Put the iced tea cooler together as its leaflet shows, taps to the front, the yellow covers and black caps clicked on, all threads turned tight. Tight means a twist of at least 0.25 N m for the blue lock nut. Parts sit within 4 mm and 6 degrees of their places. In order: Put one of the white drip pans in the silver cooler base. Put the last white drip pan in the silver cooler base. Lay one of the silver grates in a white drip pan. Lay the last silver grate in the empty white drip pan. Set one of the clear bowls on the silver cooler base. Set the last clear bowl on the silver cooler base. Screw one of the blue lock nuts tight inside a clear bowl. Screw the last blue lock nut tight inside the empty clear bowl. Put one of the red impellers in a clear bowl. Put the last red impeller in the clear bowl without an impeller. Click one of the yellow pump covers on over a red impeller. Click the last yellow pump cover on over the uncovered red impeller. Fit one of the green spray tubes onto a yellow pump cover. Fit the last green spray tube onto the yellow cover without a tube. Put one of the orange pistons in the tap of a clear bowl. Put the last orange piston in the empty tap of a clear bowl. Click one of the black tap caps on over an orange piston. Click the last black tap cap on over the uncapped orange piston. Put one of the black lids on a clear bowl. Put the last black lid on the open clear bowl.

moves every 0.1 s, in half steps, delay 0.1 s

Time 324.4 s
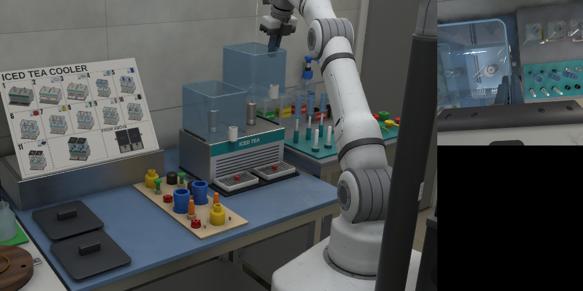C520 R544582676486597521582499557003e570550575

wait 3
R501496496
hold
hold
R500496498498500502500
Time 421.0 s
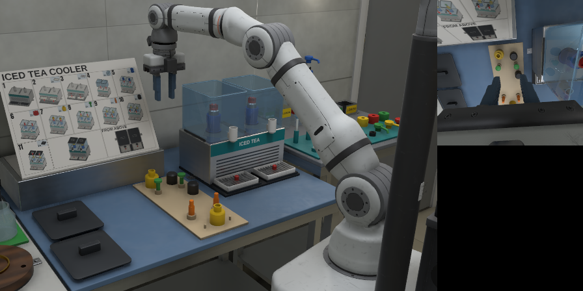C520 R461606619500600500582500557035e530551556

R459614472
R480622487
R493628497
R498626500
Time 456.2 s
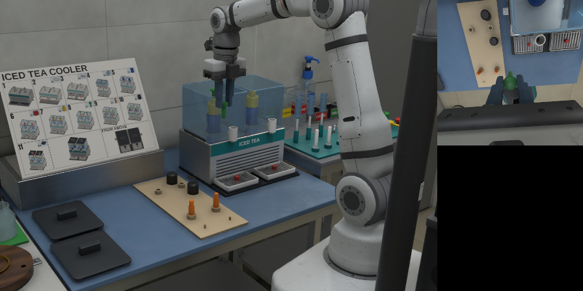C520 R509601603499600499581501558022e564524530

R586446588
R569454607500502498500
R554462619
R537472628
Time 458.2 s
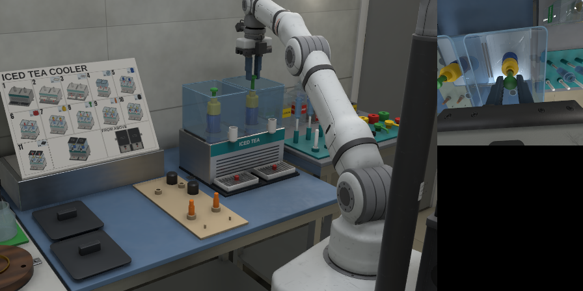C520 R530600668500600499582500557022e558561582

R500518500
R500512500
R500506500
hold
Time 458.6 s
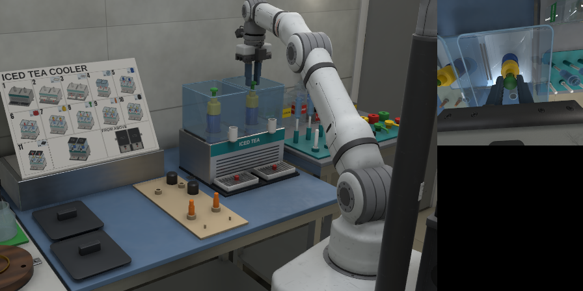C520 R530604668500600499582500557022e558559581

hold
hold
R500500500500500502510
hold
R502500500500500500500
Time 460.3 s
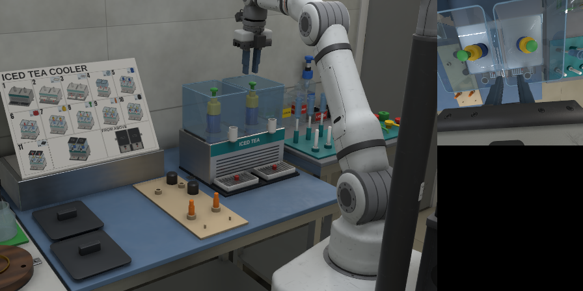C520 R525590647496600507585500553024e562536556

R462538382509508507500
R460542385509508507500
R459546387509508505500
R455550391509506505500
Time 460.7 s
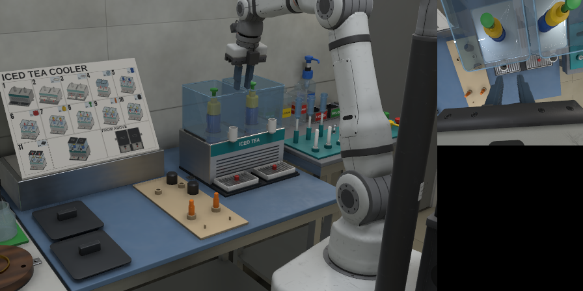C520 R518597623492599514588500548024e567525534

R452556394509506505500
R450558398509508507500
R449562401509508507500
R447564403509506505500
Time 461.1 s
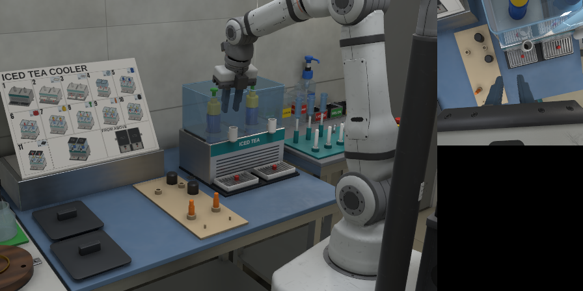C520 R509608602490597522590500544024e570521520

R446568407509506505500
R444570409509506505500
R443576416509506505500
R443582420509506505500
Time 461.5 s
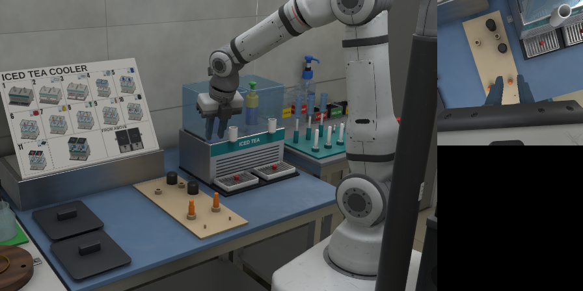C520 R498621583488595529592500539024e569520515

R449590429507506505500
R454594438507506505500
R467586454
R480572473
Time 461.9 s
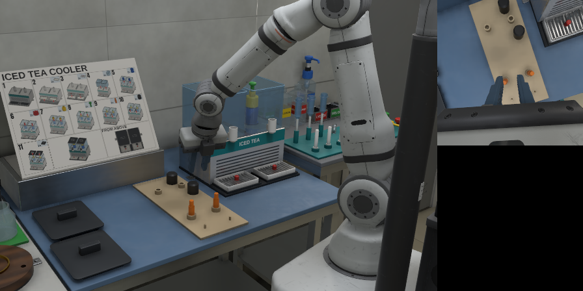C520 R488639568487593535593500536024e559522516

R490546489
hold
hold
hold
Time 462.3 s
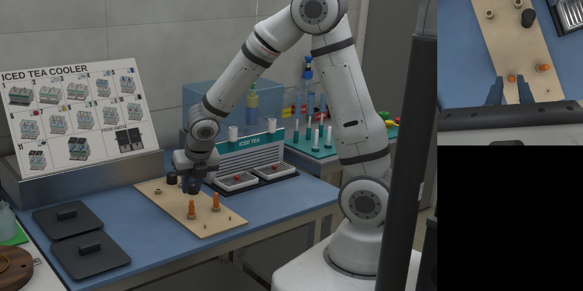C520 R485649565487592536594500535024e550525518

hold
R502524500
R504544501500502500500
R504552501
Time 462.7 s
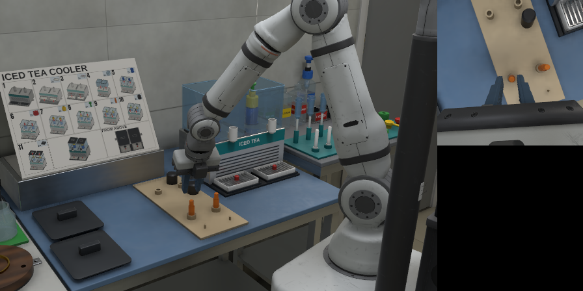C520 R486650565486592536594500535024e550525519

R502540502
R502522498
hold
hold
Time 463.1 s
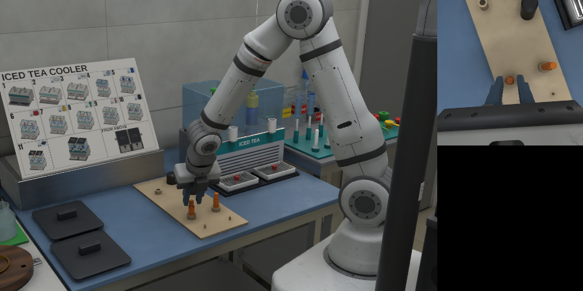C520 R486659565487592536594500534024e544528521

hold
hold
R500500500500500500476
hold
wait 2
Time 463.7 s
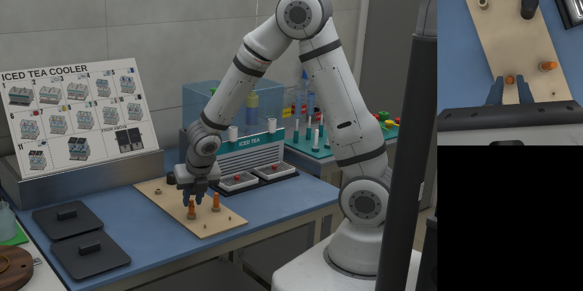C520 R486659565487592536594500534019e544528521

hold
hold
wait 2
R500480500
R501456504
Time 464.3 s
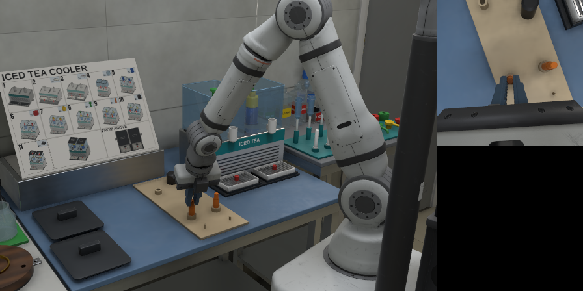C520 R486659565487592536594500534010e544528521

R509428517502498500500
R517414532500496500500
R526406553500494500500
R533406570500492500500
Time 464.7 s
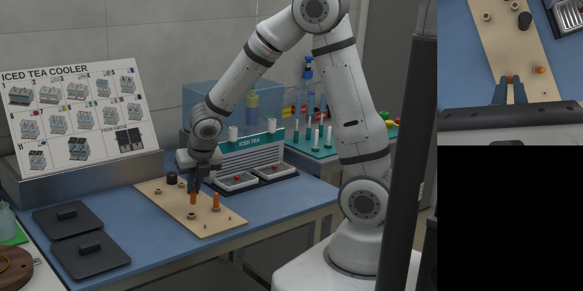C520 R488647568486592536593500535010e553524518

R538412581502490500500
R541416587502488500500
R544422592502488498500
R545428596500488498500
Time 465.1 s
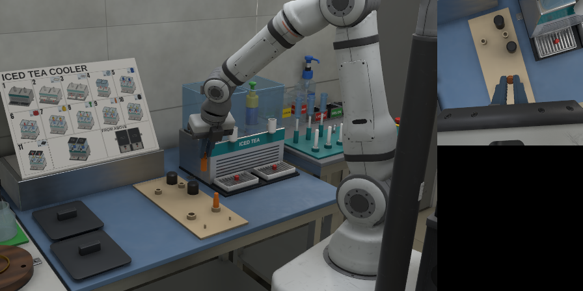C520 R494629583483592535591501541010e566521517

R545434598500488498500
R547438598502488500500
R547442600502488500500
R548450602502488500500
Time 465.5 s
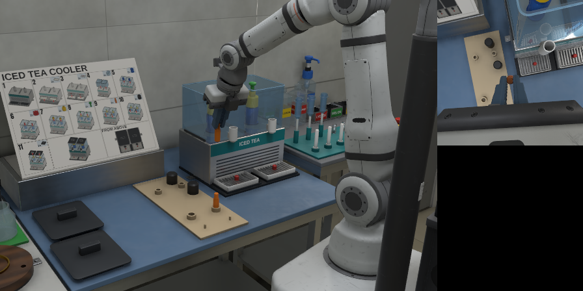C520 R503615602481592533587501549010e570521519

R543466595500488498500
R538482579502490498500
R526506553502494500500
R515522530502496500500
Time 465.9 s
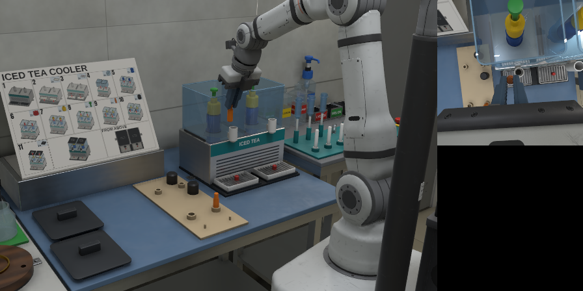C520 R512608621478592531583501556010e569522526

R504522512
hold
hold
hold
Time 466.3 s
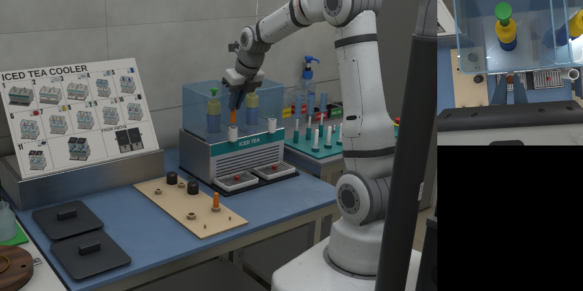C520 R514611625478592532582500557010e569523530

hold
R502512500
R502522500
R502528500
R500526500
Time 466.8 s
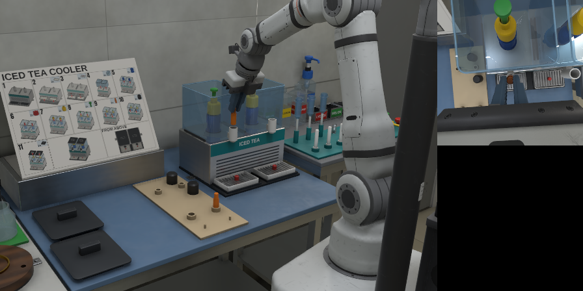C520 R514613625478592532582500557010e568523530

R500528500
R500530500
R500532500
R500530500
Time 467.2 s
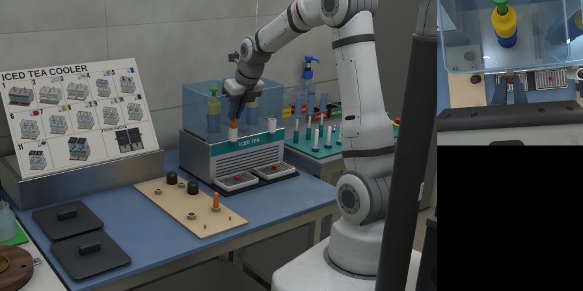C520 R514619625478592532582500557010e567524532

R500526500
R500520500
hold
R500504500
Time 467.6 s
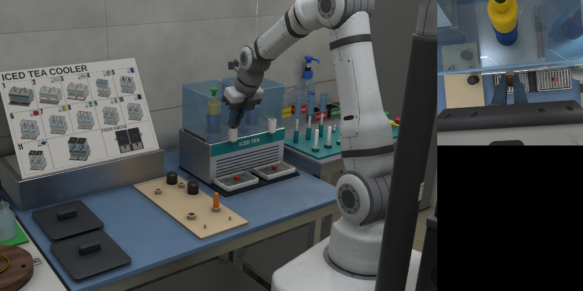C520 R514624625478592532582500557010e566525534

hold
hold
R500502500500500500510
hold
hold
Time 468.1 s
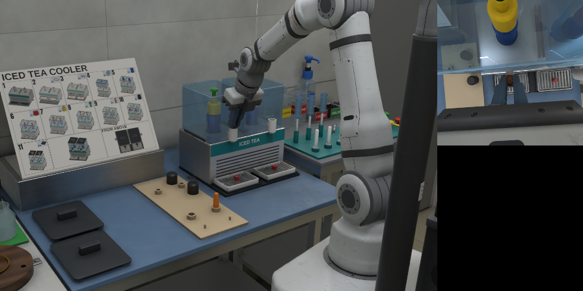C520 R514624625478592532582500557013e566525534

hold
R500488500
R500466498
R498454488500494500504
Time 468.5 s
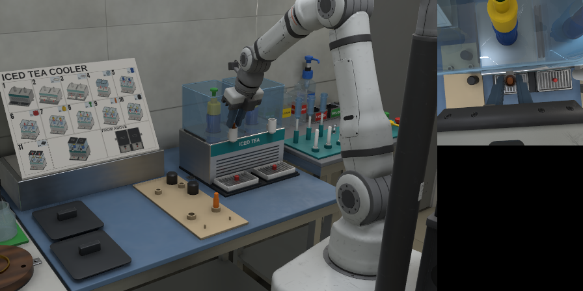C520 R514623625478592532582500557020e566525534

R494462471500486500500
R485488444500474500500
R477512416500462500500
R474536397498452500500
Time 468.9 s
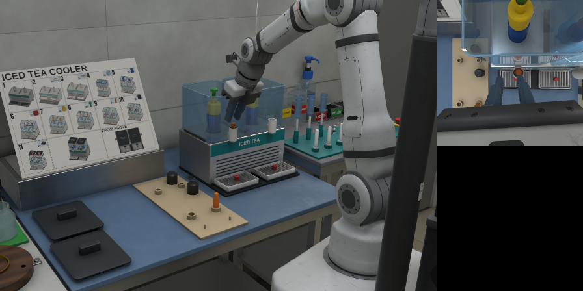C520 R512618617474592529574500567024e569523528

R473552389498448500500
R473564389498446500500
R473572389500448500500
R474578397500452500500
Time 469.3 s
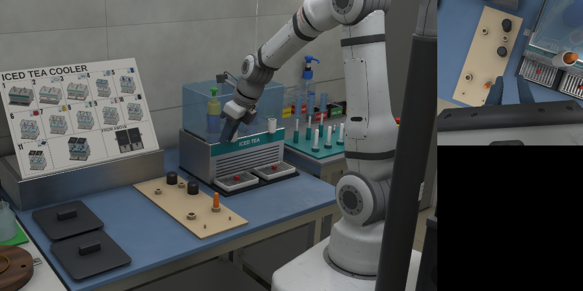C520 R507628595466592518546500589024e571521522

R478584406500456500500
R483580428498464500500
R491570451498476500500
R494546475500488500500
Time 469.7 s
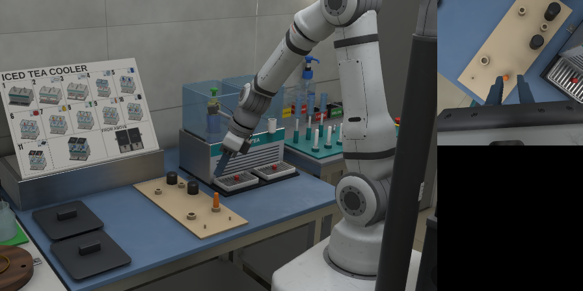C520 R503644578462592508521500598024e567522524

R499522490
hold
hold
hold
R498522500
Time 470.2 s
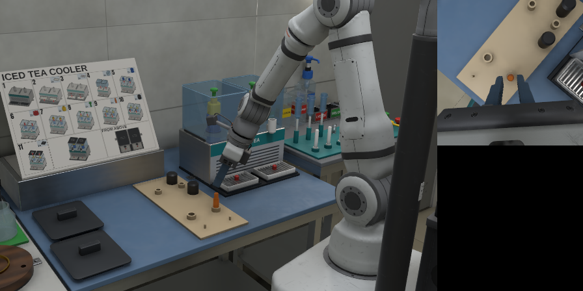C520 R503649576462592507518500598024e564523526

R496544501
R496552501498500500500
R498540500
R502522500
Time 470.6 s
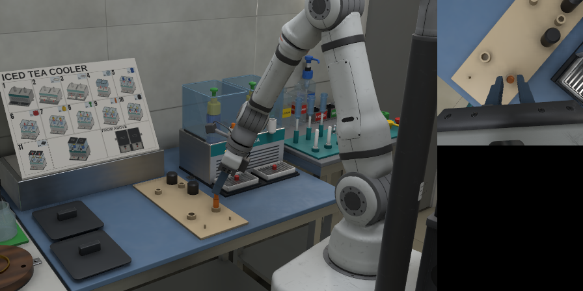C520 R502656576462592506517501598024e560525531

hold
hold
hold
R500500500500498500476
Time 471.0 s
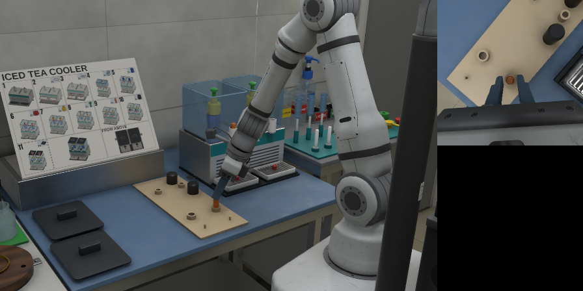C520 R502658576462592506518501598024e558526533

hold
R500500500500500500500
hold
hold
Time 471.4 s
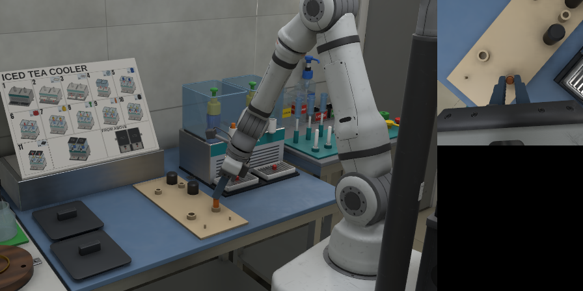C520 R502659576462592506517501599011e558526533

hold
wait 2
R500476500
R503450504
R513422522500506500500
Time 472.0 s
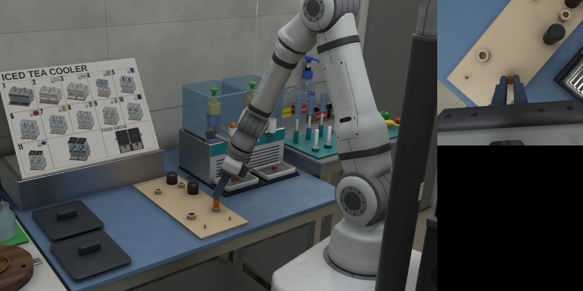C520 R502657576462592506517501599010e559526532

R527410544500514500500
R543406568500524500500
R553408583500528500500
R559414596500532500500
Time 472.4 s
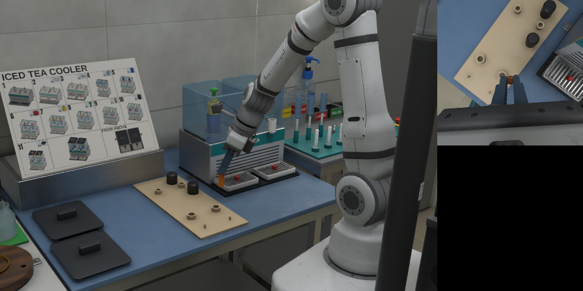C520 R507641584462592509525501597010e568522524

R562422602500532498500
R562428606502534498500
R565432608502534500500
R567436609500536500500
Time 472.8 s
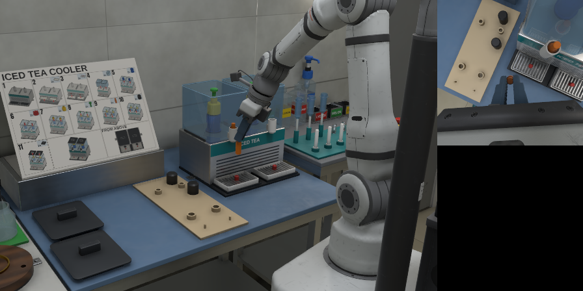C520 R519624604465592517546501589010e574521522

R569440611500536500500
R570446613502538498500
R570454613502538500500
R565466608500534500500
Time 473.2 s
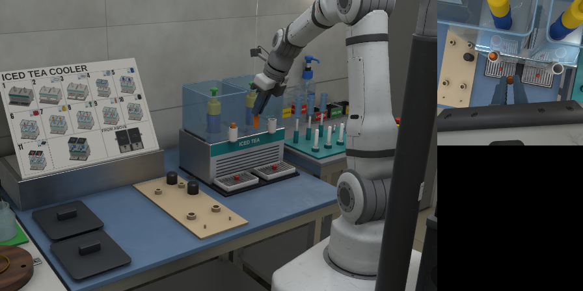C520 R532612626471592525566501575010e575522529

R559482594500530500500
R540506567502522500500
R524522539502514500500
R508520515
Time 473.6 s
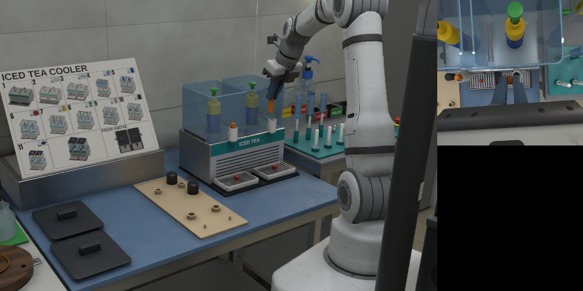C520 R544608645476592530581501559010e576526539

R503508506
hold
hold
hold
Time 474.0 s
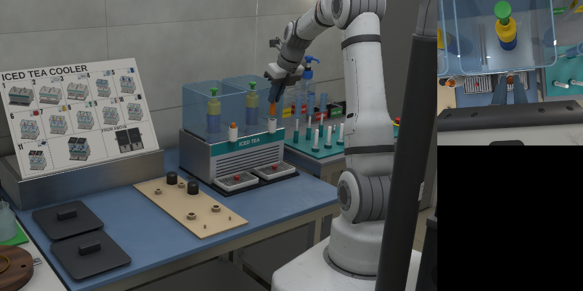C520 R545611647477592531582501557010e575526542

R500512498
R500524498502500500500
R500530500
R500526500
R500528500
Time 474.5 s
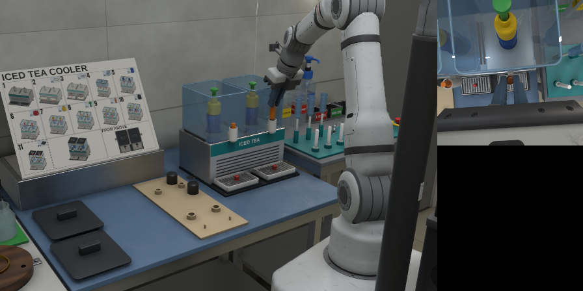C520 R545615647477592532582500557010e575527542

R500530500
R500532500
R500530500
R500526500
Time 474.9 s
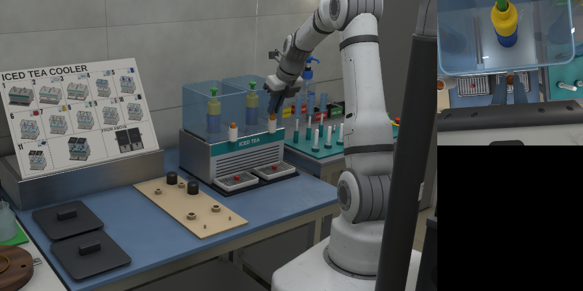C520 R545620647477592532582500557010e575528544

R500520500
R500510500
hold
hold
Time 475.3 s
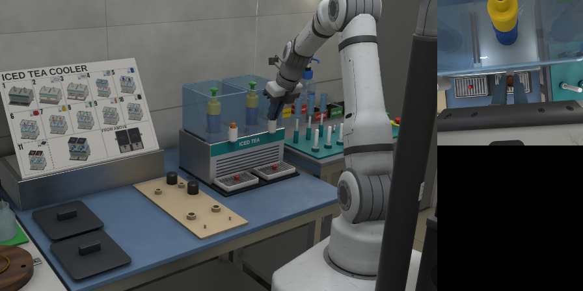C520 R545624647477592532582500557010e575528546

R500504500498500498510
hold
hold
hold
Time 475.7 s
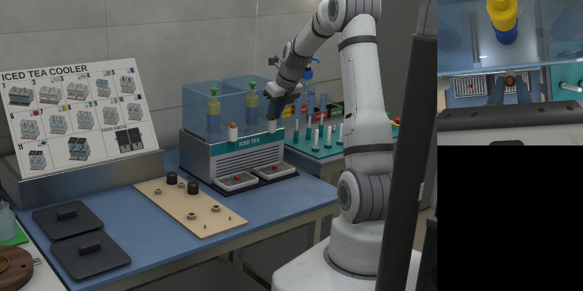C520 R545625647478592532582500557020e574528546

R498490498
R498468498
R496456484502500500526
R492462461
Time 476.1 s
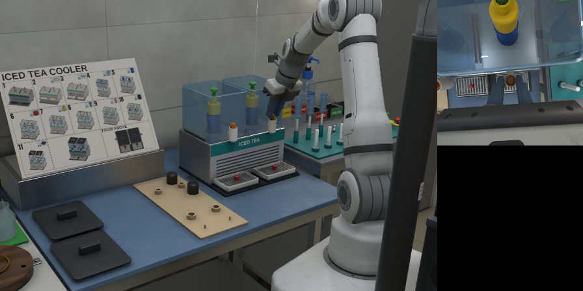C520 R545621646478592532582500557020e575528545

R483482428500500500500
R473494401
R462506382
R451516378
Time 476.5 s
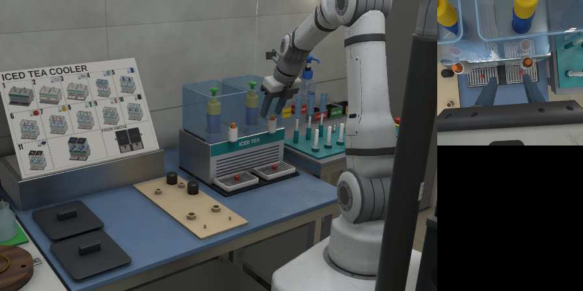C520 R541618631478592532582500557046e575523533

R440526384
R429532391
R417536407
R404542427498498502500
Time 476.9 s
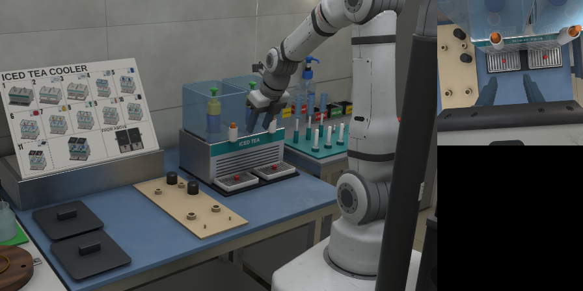C520 R528623608478592532582499557046e576520518

R392548454
R382552479
R377554504
R379554526
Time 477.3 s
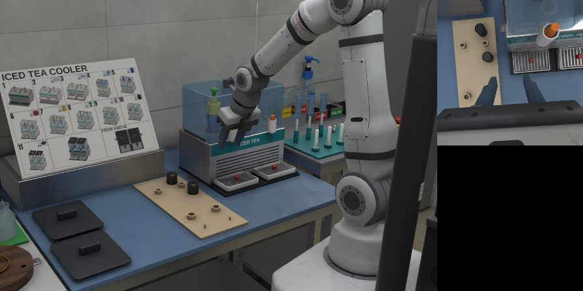C520 R507632599478592532582500558046e569521521

R383552544
R387550557
R393550567
R400552572
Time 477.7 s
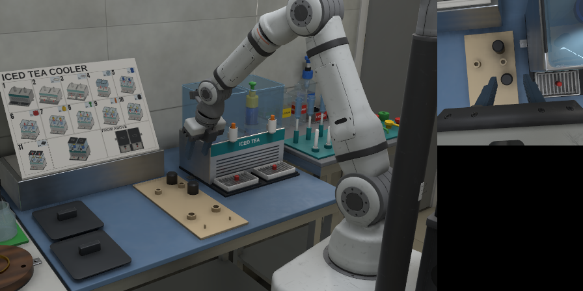C520 R484643608478592531582500558046e552529536

R417552565
R441550551
R467536533
R487518518
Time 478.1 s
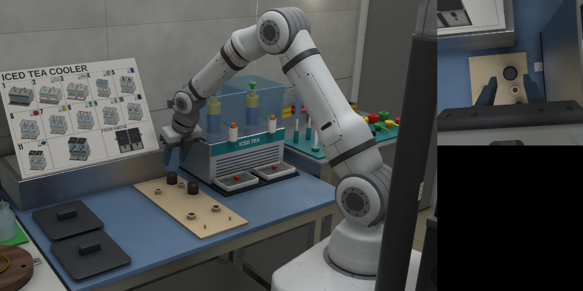C520 R469653619478592531582500558046e537541548

hold
R500498502
hold
R500502500
R500518500
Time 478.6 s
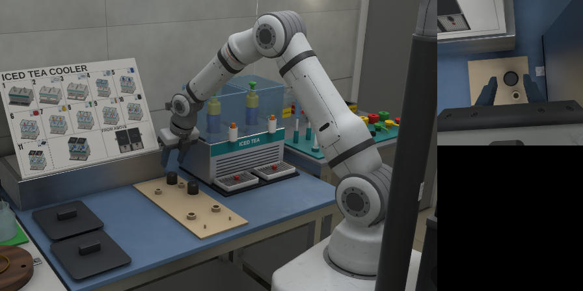C520 R468654620478592532582500558046e535544550

R500538500
R500548500
R500546500
R502538500
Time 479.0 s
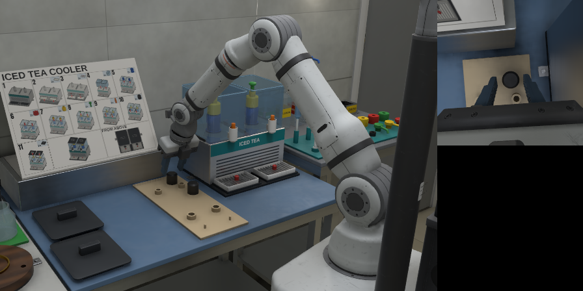C520 R468661620478592531582500558046e533546552

R502530500
R500516500
hold
hold
